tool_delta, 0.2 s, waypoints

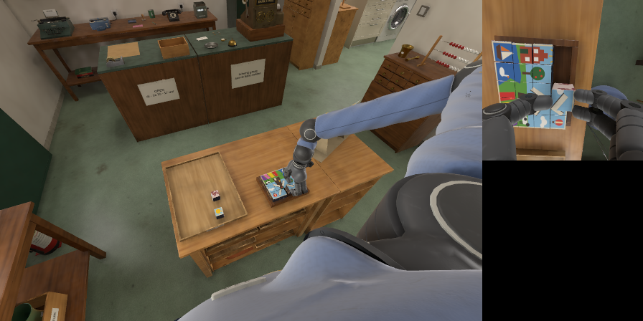R 252 860 541, 0 100 0, 37 0 -93, 32, tips 0 -27 159, 15 27 160, -15 27 160. Base. Head -28 50. Camera 960, 0 77 64, 100 0 0

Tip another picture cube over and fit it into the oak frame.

R500497510500500500485t500506497i500494497m500495499 B500500500 E500500
